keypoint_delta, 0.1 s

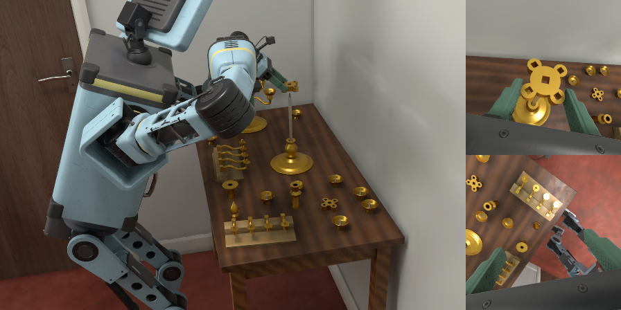R -40 672 1334, 0 100 0, -59 0 -81, 110. L 114 738 1737, 71 71 -3, -4 0 -100, 58. Base. Camera 1055, -4 50 87, 100 8 0

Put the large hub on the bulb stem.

R500500500 L500503500500499510499499490 B500500500
